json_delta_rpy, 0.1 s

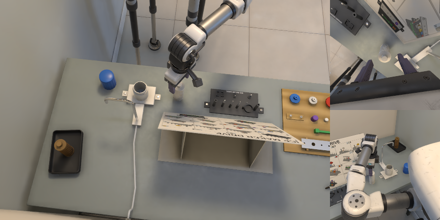R 576 227 978, -1 1 -100, 93 -36 -1, 70. Base. Camera 1035 325 1901, -35 -11 -93, -32 95 0

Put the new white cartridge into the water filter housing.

{"arm": {"position": {"x": -0.6, "y": 0.7, "z": -10.9}, "rotation": {"roll": 0.1, "pitch": -0.2, "yaw": 0.0}}}
